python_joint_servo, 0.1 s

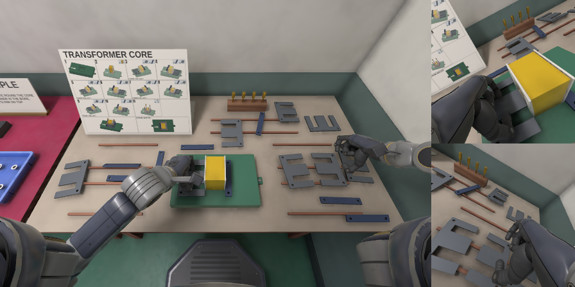R joints 100 94 -112 106 99 -30 3, 399 -398 79, 0 21 -98, 100 -1 0, 27, tips 16 18 107, 16 76 108, 6 44 74, -10 40 66, -22 39 60. L joints 86 28 -123 129 7 -75 52, 358 77 32, 0 -26 -97, -100 3 -1, 23, tips 18 -20 107, 17 -72 108, 7 -45 62, -10 -43 56, -22 -42 51. Torso joints 522. Base. Head 0 55. Camera 104 -1 592, 57 0 -82, 0 -100 0
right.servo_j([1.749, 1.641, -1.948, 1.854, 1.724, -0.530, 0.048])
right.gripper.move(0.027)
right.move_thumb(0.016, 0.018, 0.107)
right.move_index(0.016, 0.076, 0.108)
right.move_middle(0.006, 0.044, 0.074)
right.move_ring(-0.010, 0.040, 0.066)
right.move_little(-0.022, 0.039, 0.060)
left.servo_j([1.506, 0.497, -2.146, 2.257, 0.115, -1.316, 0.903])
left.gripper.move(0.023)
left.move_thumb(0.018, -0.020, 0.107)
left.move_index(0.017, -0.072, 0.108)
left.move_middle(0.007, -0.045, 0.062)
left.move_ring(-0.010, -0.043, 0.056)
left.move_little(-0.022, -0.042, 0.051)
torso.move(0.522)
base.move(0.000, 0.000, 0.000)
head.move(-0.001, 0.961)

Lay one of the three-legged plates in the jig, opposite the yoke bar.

right.gripper.move(0.028)
right.move_middle(0.006, 0.043, 0.074)
right.move_little(-0.021, 0.039, 0.060)
left.servo_j([1.495, 0.482, -2.144, 2.256, 0.101, -1.327, 0.906])
left.gripper.move(0.008)
left.move_thumb(0.018, -0.036, 0.102)
left.move_index(0.020, -0.058, 0.102)
left.move_ring(-0.010, -0.043, 0.055)
left.move_little(-0.021, -0.041, 0.051)
